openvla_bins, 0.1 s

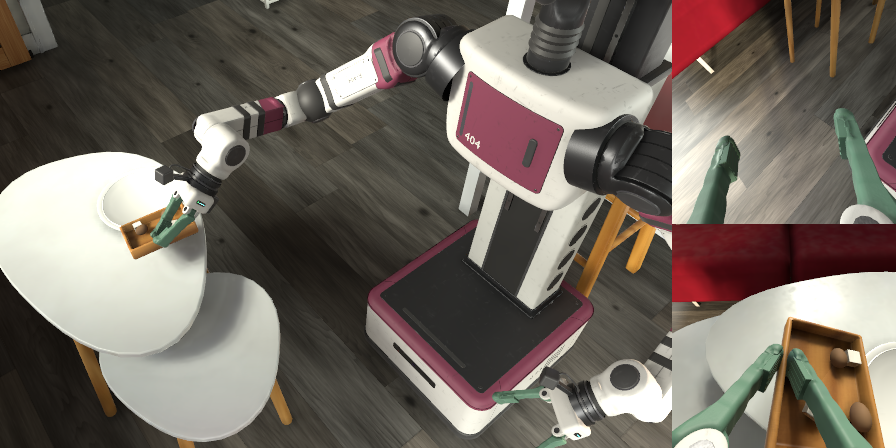R -327 24 1080, -61 78 13, -48 -49 73, 5. L 296 349 979, -78 47 42, -6 -72 69, 100. Camera 1392, 1 -66 -75

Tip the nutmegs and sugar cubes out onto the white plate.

122 122 129 119 138 131 0 128 128 128 128 128 128 255
